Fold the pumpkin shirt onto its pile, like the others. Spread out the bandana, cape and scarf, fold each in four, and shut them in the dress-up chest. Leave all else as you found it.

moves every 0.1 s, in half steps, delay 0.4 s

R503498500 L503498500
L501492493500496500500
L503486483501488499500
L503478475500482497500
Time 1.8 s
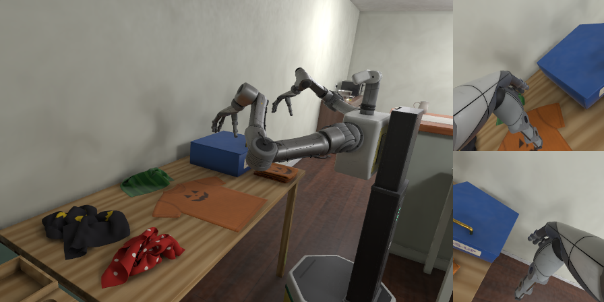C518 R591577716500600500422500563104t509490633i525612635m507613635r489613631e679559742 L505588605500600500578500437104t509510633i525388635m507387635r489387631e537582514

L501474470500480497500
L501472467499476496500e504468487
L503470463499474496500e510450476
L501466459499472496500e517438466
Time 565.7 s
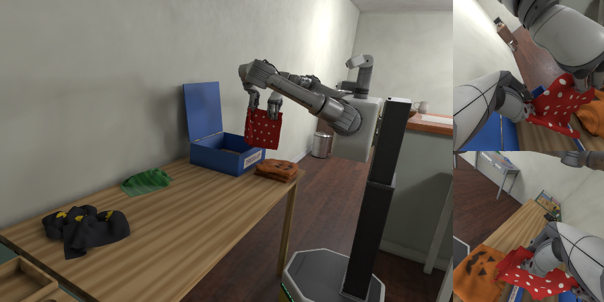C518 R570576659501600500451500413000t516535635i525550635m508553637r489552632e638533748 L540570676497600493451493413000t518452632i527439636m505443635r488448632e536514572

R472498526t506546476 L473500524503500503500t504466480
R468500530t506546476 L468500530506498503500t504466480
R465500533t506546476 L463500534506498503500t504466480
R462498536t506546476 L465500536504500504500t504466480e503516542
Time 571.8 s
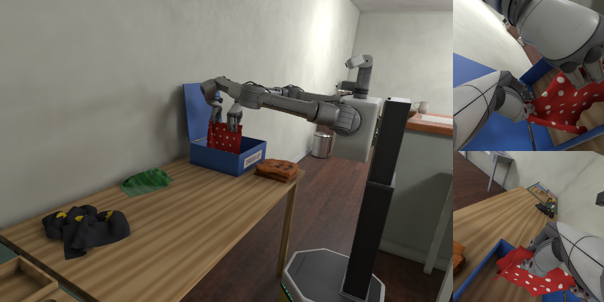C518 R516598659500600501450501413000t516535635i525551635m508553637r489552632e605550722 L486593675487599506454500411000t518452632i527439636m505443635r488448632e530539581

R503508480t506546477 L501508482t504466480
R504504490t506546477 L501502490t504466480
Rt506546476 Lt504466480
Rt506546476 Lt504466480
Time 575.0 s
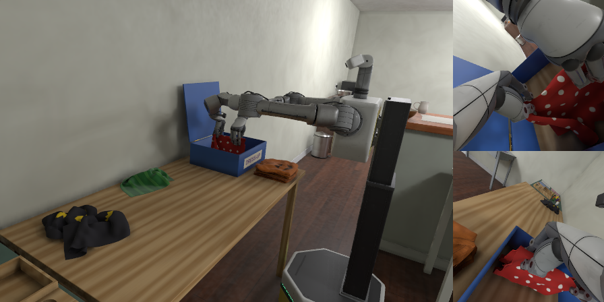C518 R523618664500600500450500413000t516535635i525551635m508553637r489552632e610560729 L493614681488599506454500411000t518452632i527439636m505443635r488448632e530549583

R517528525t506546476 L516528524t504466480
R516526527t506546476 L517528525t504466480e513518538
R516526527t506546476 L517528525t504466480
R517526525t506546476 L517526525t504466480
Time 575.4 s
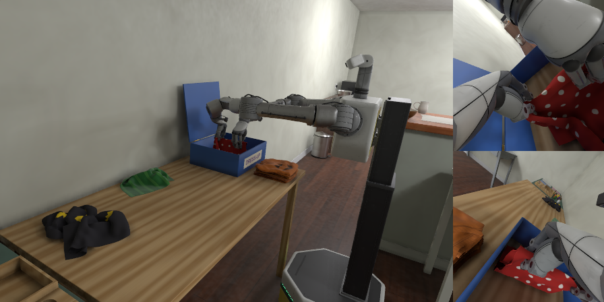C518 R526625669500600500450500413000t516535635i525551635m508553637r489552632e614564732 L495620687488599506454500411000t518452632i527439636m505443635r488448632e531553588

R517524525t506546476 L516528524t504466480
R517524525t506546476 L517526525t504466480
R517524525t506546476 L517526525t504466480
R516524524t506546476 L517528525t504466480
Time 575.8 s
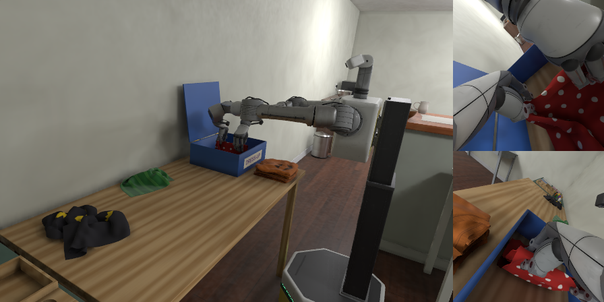C518 R529631675500600500450500413000t516535635i525551635m508553637r489552632e618568735 L498627692488599506453500411000t518452632i527439636m505443635r488448632e533556594

R516524527t506546476e513510507 L516528524t504466480
R516524527t506546476 L516526524t504466480
R517524525t506546476 L516524524t504466480
R517524523t506546476 L519526524t504466480
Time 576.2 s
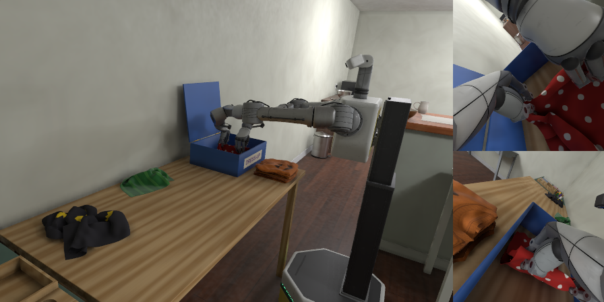C518 R532637680500600500450500413000t516535635i525551635m508553637r489552632e622571737 L501633698488599506454500411000t518452632i527439636m505443635r488448632e535561600

R517522525t506546476 L519526524t504466480
R516520524t506546476 L517526523t504466480
R514518523t506546476 L516522521t504466480
R511514517t506546476 L513518518t504466480
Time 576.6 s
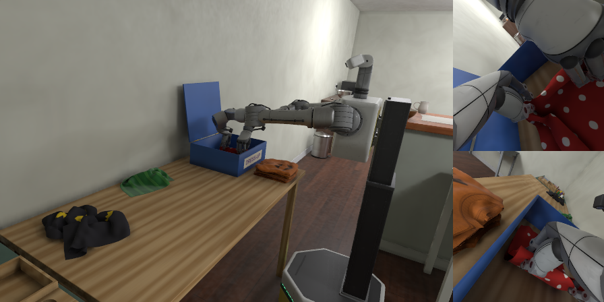C518 R535642686500600500450500413000t516535635i525551635m508553637r489553632e625573740 L504639704488599506454500411000t518452632i527439636m505443635r488448632e539565607

R510510513t506546476 L510512513t504466480
R509508508t506546476 L510506504t504466480
Rt506546476 L507500499t504466480
Rt506546476 L503498494t504466480
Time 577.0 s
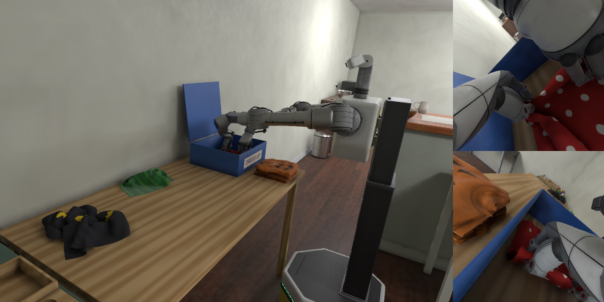C518 R538647692500600500450500413000t516535635i525551635m508553637r489553632e629576741 L507645709488599506454500411000t518452632i527439636m505443635r488448632e544570614

Rt506546476 Lt504466480
Rt506546476 Lt504466480
Rt506546476 L503496494500500500500t504466480
Rt506546476 L503498494t503474486i495521491m500506496r500496500
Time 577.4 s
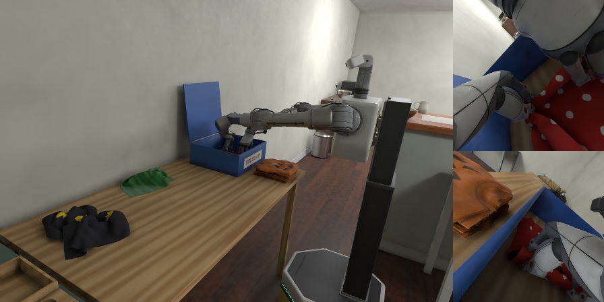C518 R539649694500600500451500413000t516535635i525550634m508553636r489552632e630577742 L508647712487599506454500411000t518452632i527439636m505443635r488448632e548572618

Rt506546476 L504498496499500501500t499498497i497503497m501493499r500488501
Rt506546476 L506498497494500503500t496519502i498488499m501483501r500478500
Rt506546476 L506498497494500503500t496524502i498484499m501484500
Rt506546476 L508498497494500503500t496524503i499484500m501485501r500488499
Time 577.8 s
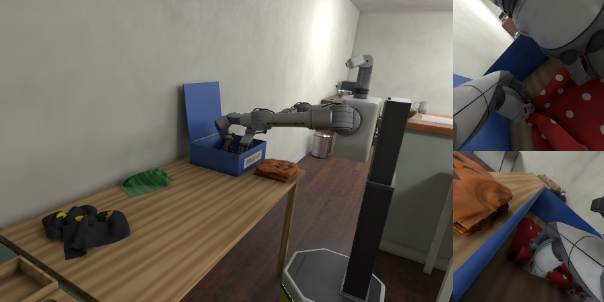C518 R539649694500600500450500413000t516535635i525550634m508553636r489552632e630577742 L508647712488599506454500411000t518452632i527439636m505443635r488448632e548572619

Rt506546476 L507498496494500506500t498510501i500494500m500494500r500495500
Rt506546476 L507498496494500506500
Rt506546476 L506498494494500503500t500499500m500501500
Rt506546476 L507500496496500501500
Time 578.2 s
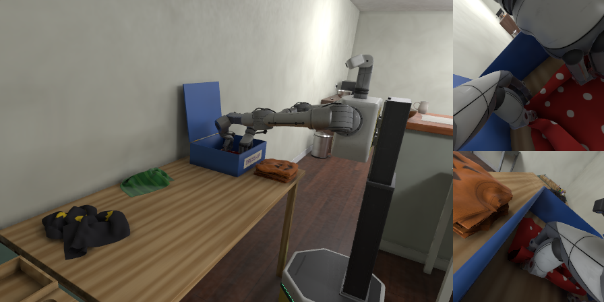C518 R539649694500600500450500413000t516535635i525550634m508553636r489552632e630577742 L508648712487599503454496411027t515470634i525426635m506427635r488427632e550572622

Rt506546476 L510500496496500501500
Rt506546476 L507498493497500503500
Rt506546476
Rt506546476
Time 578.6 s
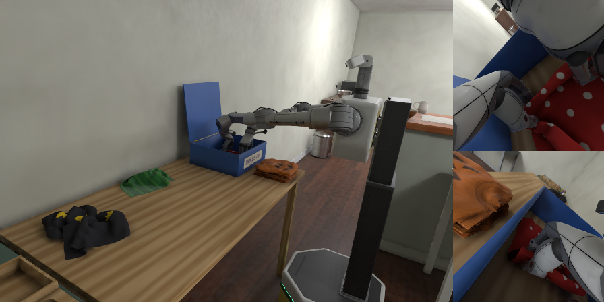C518 R539649694500600500450500413000t516535635i525550634m508553636r489552632e630577742 L508648712484599499454492412036t514476634i525423635m507423635r488423632e554572626

Rt506546476
Rt506546476 L508496491
Rt506546476
Rt506546476 L506490491t500497500i500502500m500502500r500504500e490502490
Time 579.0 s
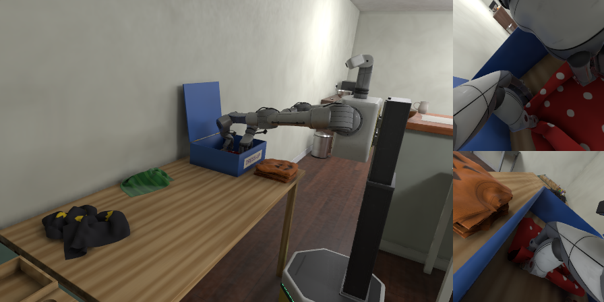C518 R539649694500600500450500413000t516535635i525550634m508554636r489552632e630577742 L508649712483599497454490412036t514475634i525423635m507423635r488423632e558572630

Rt506546476 L507478493501498499500t501495500i500505500m500505500r500506500e469496466
Rt506546476 L508466491503496500500t501495500i500508500r500506500e449490449
Rt506546476 L508454489503496500500t501496500i500504500m500505500r500506500
Rt506546476 L508446489504494499500t501496500i500504500m500505500
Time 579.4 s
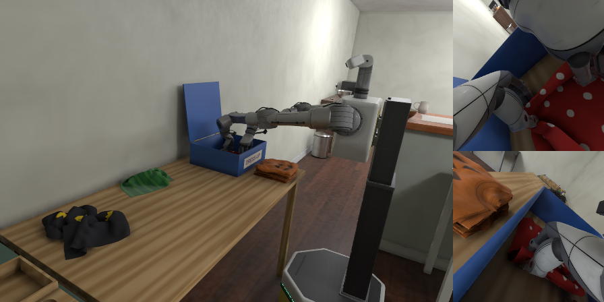C518 R539649694500600500450500413000t516535635i525550634m508554636r489552632e630577742 L508649712483599497454489412036t514475634i525423635m507423635r488423632e557572629

Rt506546476 L510446490504492496500t501496500i500503500
Rt506546476 L508448489504488496500t500494499m500501500
Rt506546476 L507452482504480496500t500501500i500499500m500501500
Rt506546476 L504456473503476494500t500499500i500501500
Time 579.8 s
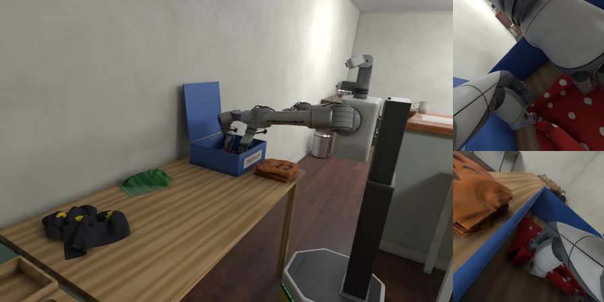C518 R539649694500600500450500413000t516535635i525550634m508553636r489552632e630577742 L509641712483599498456491411024t515470634i525430635m507429635r488431632e548569619

Rt506546476 L501456465504476493500t501490497i499506498m500503499e471462446
Rt506546476 L501458459504474493500t500499500i500501500m500501500
Rt506546476 L501462450503474494500t500502501m500500501r500499500
Rt506546476 L498466448501474493500m500499501
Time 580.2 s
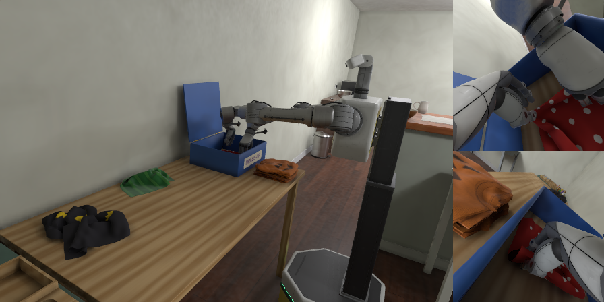C518 R539649694500600500450500413000t516535635i525550634m508554636r489551632e630577742 L510632709486599499467494406018t516466634i525432635m507432635r488433632e540562609

Rt506546476 L497468446501476493500
Rt506546476 L497474446503476494500
Rt506546476 L498480445503474494500e487474448
Rt506546476 L498486448503474494500e491476449
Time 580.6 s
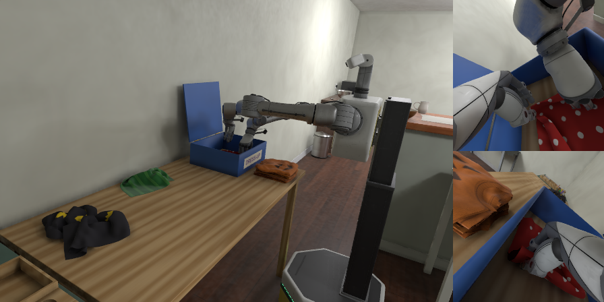C518 R539649694500600500450500413000t516535635i525550634m508553636r489551632e630577742 L510623701490599499484497401015t516464634i525433635m507433636r488432632e533552596

Rt506546476 L501492453501474493500e494484458
Rt506546476 L503496458501474496500
Rt506546476 L503500458500474497500
Rt506546476 L503500458500474497500
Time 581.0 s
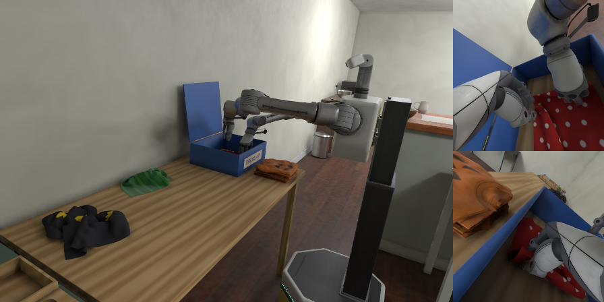C518 R539649694500600500450500413000t516535635i525550634m508553636r489551632e630577742 L509618689494600499503499400016t516466634i525433635m507433636r488432632e530545583

Rt506546476 L503502458500474497500
Rt506546476 L504502459501476499500
Rt506546476 L503504458501474499500
Rt506546476 L504504459500474497500
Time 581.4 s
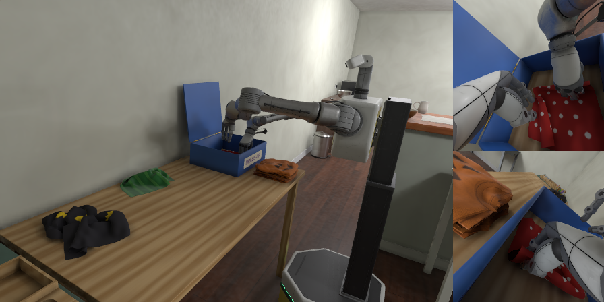C518 R539649694500600500450500413000t516535635i525550634m508553636r489551632e630577742 L509618681497600500522500402016t516466634i525433635m507433636r488432632e528542573

Rt506546476 L504508462500478497500
Rt506546476 L504506467499482499500
Rt506546476 L503506475499484499500
Rt506546476 L503504483500488500500
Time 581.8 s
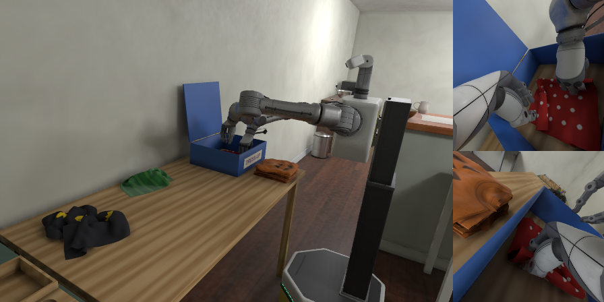C518 R539649694500600500450500413000t516535635i525550634m508553636r489552632e630577742 L510619672498600500540501408016t516466634i525433635m507433636r488432632e528545563

Rt506546476
Rt506546476 L503500497
Rt506546476
Rt506546476
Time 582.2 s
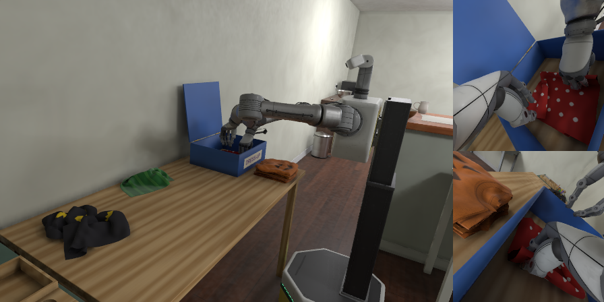C518 R539649694500600500450500413000t516535635i525550634m508553636r489552632e630577742 L510620666500600500552500415016t516466634i525433635m507433636r488432632e528547557

Rt506546476
Rt506546476
Rt506546476 L501500499
Rt506546476
Rt506546476
Rt506546476
Rt506546476
Rt506546476 Lt500498500m500502500r500502500
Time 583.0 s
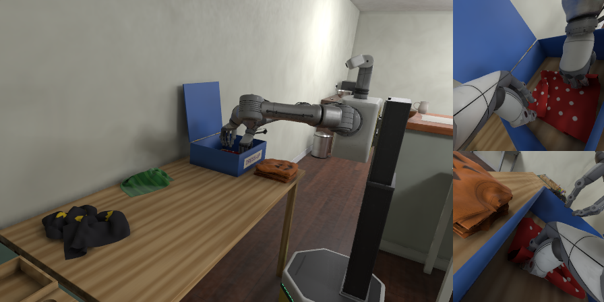C518 R539649694500600500450500413000t516535635i525550634m508553636r489552632e630577742 L510621665500600500553500415016t516466634i525433635m507433636r488432632e528548556

Rt506546476 L504508501500498500500t501495500i500503500m500505500r500506500
Rt506546476 L504520504501496501500t501494500i500504501m500506500
Rt506546476 L507534507506492503500t501495500i500504500m500505499r500506499e499534510
Rt506546476 L509544508506490503500i500505500
Rt506546476 L510554507507490504500t500496499i499503499m500502499r500502500
Rt506546476 L510560507507488504500t500499500i500501500m500500501
Rt506546476 L510564507507488504500t500501500i500501500
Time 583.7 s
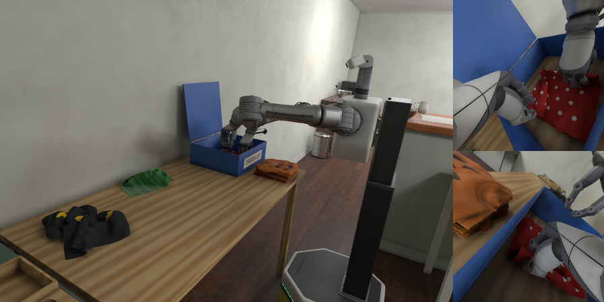C518 R539649694500600500450500413000t516535635i525550634m508553636r489552632e630577742 L510623665499600500554500416009t517461634i525435636m507437636r488437632e528550557

Rt506546476 L509564506506490506500
Rt506546476 L509560506506492506500t500501500m500501499
Rt506546476 L507554504504494504500m500501499e510554510
Rt506546476 L504546501504494504500e510544510
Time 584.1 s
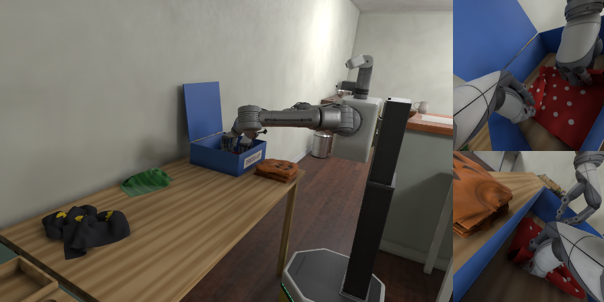C518 R539649694500600500450500413000t516535635i525550634m508553636r489552632e630577742 L512634667497600505561506421001t517457634i525439635m507440635r488440631e528561558

Rt506546476 L504534501503496503500
Rt506546476 L503520500
Rt506546476
Rt506546476
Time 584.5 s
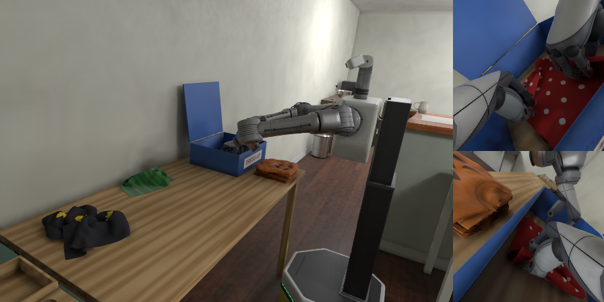C518 R539649694500600500450500413000t516535635i525550634m508553636r489552632e630577742 L513647669494599508565510425002t517459634i525440635m507440635r488440632e529574559

Rt506546476
Rt506546476
Rt506546476 L499506501501498501500t500500501
Rt506546476 L493504504501496501500
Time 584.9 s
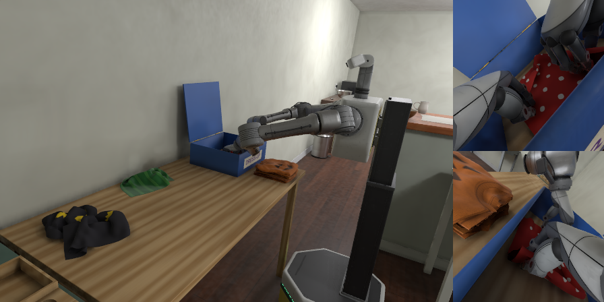C518 R539649694500600500450500413000t516535635i525550634m508553636r489552632e630577742 L513651669492599509567512426002t517458634i525440635m507441635r488440632e530578560

Rt506546476 L484502507
Rt506546476 L479504510500496500500
Rt506546476 L475504511501494501500
Rt506546476 L472504514
Rt506546476 L469504514501496501500t501497499
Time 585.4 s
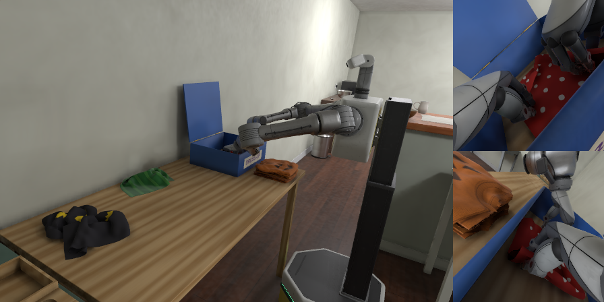C518 R539649694500600500450500413000t516535635i525550634m508554636r489552632e630577742 L512650669491599509567512427004t517460635i525440635m507441635r488440632e531578560

Rt506546476 L469504514501496501500t501496498
Rt506546476 L469504514501496501500t501496498
Rt506546476 L469502514503496503500e502502524
Rt506546476 L469500514503496503500t501497499
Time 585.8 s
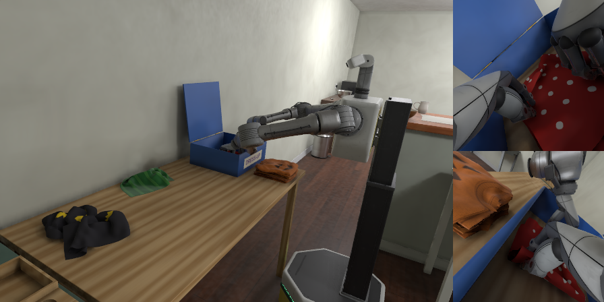C518 R539649694500600500450500413000t516535635i525550634m508554636r489551632e630577742 L507650672491599509570513429005t516461636i525440635m507441635r488440632e531579563

Rt506546476 L470500513500496503500
Rt506546476 L470498513499496501500
Rt506546476 L469498511
Rt506546476 L469498514501498501500t500499500
